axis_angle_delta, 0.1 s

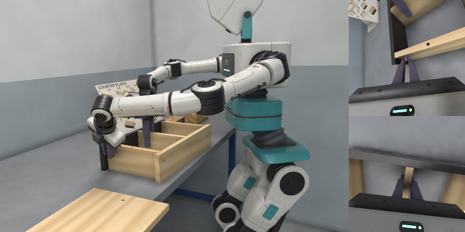R 481 18 51, -1 1 -100, -54 -84 -1, 18. L 621 191 75, 10 -65 -76, -73 47 -50, 12. Base. Camera 435 1181 420, -5 -98 -21, -100 6 -3

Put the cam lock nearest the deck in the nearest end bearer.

right position: 0.0 0.0 0.0; rotation: -0.76 0.51 0.39 0.2; gripper: 0.0
left position: -0.2 -0.3 0.0; gripper: 0.0
base: 0.0 0.0 0.0
